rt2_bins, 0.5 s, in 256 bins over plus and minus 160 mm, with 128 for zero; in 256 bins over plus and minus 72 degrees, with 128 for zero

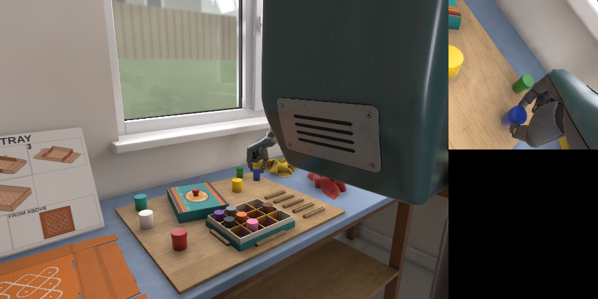R 665 -387 55, 1 1 -100, 91 42 2, 14, tips 15 26 125, 15 66 126, 6 44 74, -10 40 66, -21 39 60. Base. Camera -124 330 422, 78 -56 -26, -58 -81 -1

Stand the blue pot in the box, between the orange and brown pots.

0 126 131 139 128 128 128 255 129 134 127 129 123 126 128 128 125 128 128 124 129 128 125 128 128 128
